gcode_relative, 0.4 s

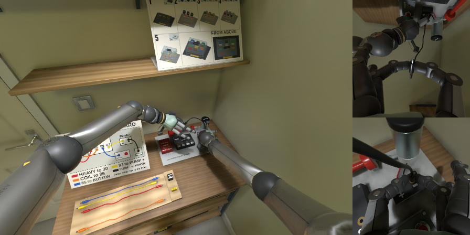R 791 -342 55, 73 -29 -62, -33 -94 6, 9, tips 0 -13 144, 23 78 145, 0 14 147, -23 78 145. L 698 -165 251, 15 -81 -57, 98 18 0, 4, tips 0 13 129, 23 -77 145, 0 -8 131, -23 -77 145. Base. Camera 141 -17 791, 75 -14 -64, -18 -98 0

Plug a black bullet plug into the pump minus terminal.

T1 G91 G1 X-41.3 Y12.3 Z26.1 A0.3 B0.0 C0.3 S21.8
T1 M100 (thumb) 0.0 -7.5 1.0
T1 M100 (index) 0.0 14.4 -8.1
T1 M100 (middle) 0.0 8.7 0.3
T1 M100 (ring) 0.0 16.1 -9.1
T2 G91 G1 X-4.4 Y-2.7 Z-3.9 A-0.6 B-0.6 C-0.3 S0.0
